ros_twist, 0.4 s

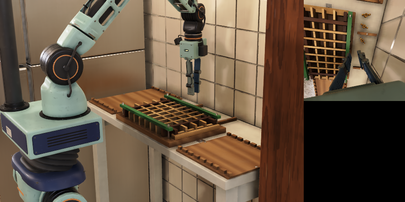R 574 96 108, 2 1 -100, 93 37 2, 25. Base. Camera -465 -1295 590, 50 81 -29, 85 -53 -3

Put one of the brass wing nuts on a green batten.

twist: {linear: {x: 0.050, y: 0.063, z: -0.034}, angular: {x: -0.02, y: 0.03, z: 0.65}}
gripper: {position: 0.025}
cmd_vel: {linear: {x: 0.000, y: 0.000}, angular: {z: 0.000}}
